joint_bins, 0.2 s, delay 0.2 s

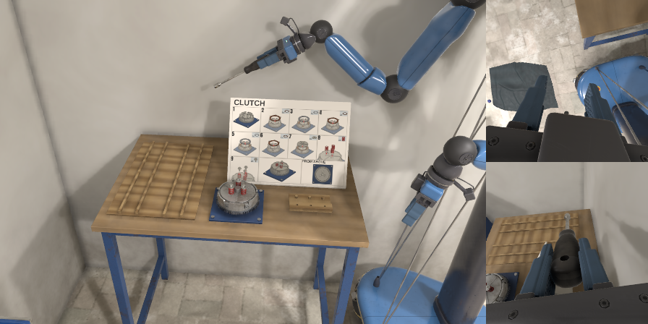R joints 14 19 111 10 -70 167, 681 -326 378, 87 -4 -49, -1 -100 6, 31. L joints 0 -37 138 0 -80 -29, 286 212 145, 34 0 -94, -45 -87 -17, 50. Torso joints 830. Base. Camera 754 1113 920, -1 -83 -56, -100 0 1

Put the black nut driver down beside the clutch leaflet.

130 128 128 130 128 127 59 122 127 129 125 128 134 135 128 128 129 128
